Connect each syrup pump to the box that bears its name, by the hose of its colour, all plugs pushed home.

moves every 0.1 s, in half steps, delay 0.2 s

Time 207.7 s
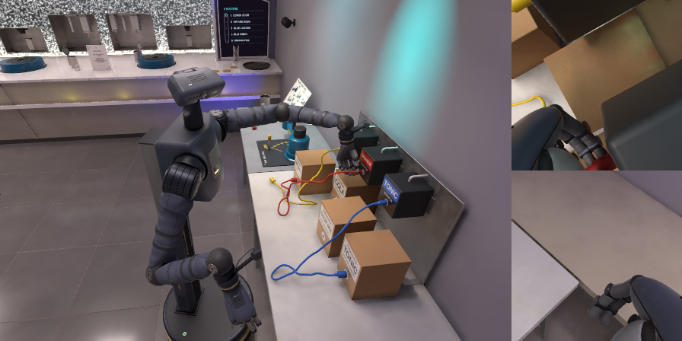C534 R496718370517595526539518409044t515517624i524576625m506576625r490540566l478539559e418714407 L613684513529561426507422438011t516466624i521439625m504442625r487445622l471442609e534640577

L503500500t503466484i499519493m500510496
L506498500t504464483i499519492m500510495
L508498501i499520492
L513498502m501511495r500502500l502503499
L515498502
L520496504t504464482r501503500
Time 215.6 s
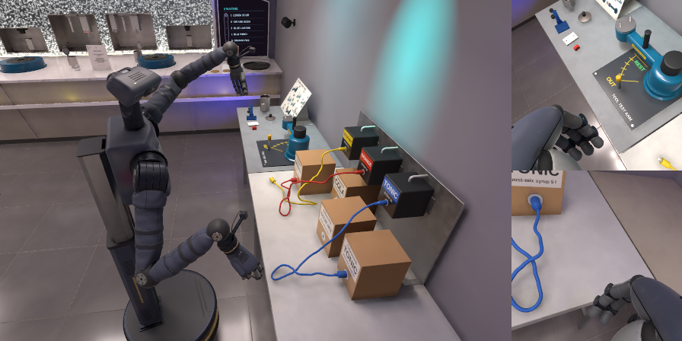C534 R495719413502595531578518441044t515517624i524576625m506576625r490540566l478539559e409715406 L488628618528588460500459409044t514483625i521423625m504424626r488423621l472421609e402613619

R501500501 L497500503 B500499560
R504502502 B500499566
B500499571
B500499575
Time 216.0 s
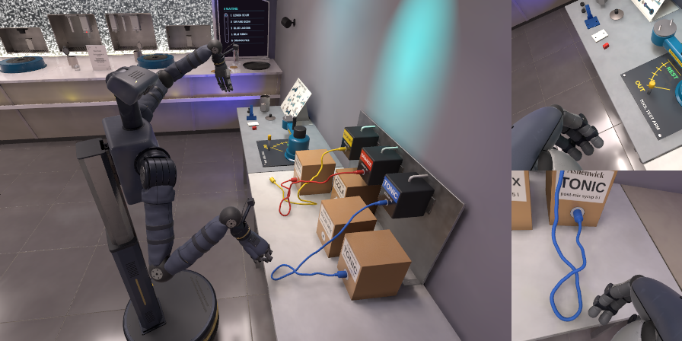C534 R504718432497595531587518453044t515517624i524576625m506576625r490540566l478539559e421715412 L465628634534587465514459410044t514483625i521423625m504424626r488423621l472421609e382614622

L494498500 B500499578
B501499579
B501499579
R501500501 B500499576
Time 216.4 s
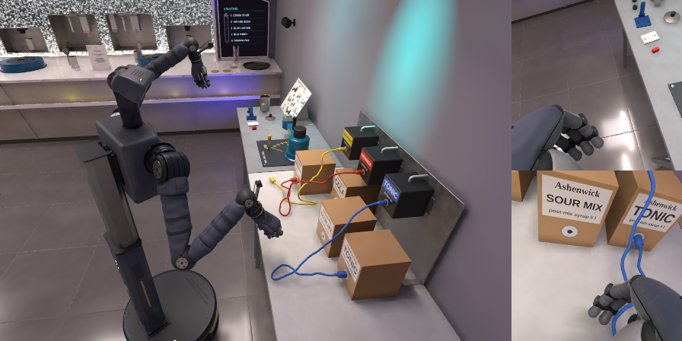C534 R514718466490595529596518476044t515517624i524576625m506576625r490540566l478539559e441715427 L426628652541587475536459416044t514483625i521423625m504424626r488423621l472421609e344614618

B500499572
B501499566
R500500497 B501499560
B501499552
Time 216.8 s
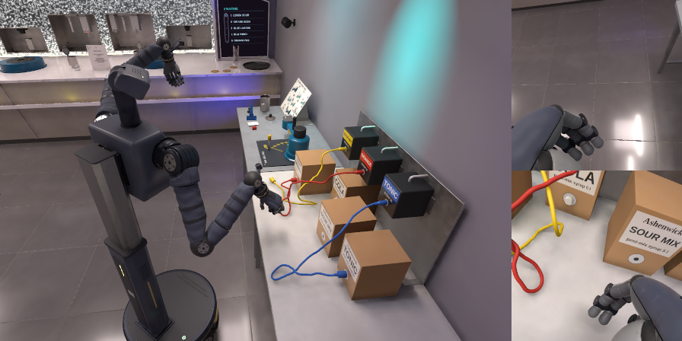C534 R516718495484595526598518496044t515517624i524576625m506576625r490540566l478539559e451715439 L392628658546587483552459425044t514483625i521423625m504424626r488423621l472421609e322614610

L503500500 B501499542
R500500497 L504500499 B500499532
L504500499 B500499522
R500500497 B501499510
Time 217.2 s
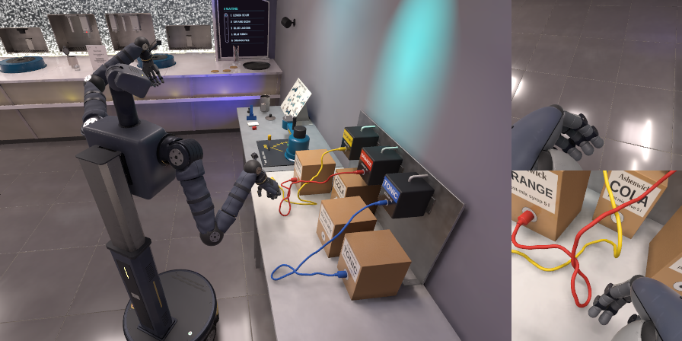C534 R513718517480595523598518512044t515517624i524576625m506576625r490540566l478539559e458715452 L365628659548587491563459434044t514483625i521423625m504424626r488423621l472421609e304614600

R502500496 L504500499
hold
hold
R500500500
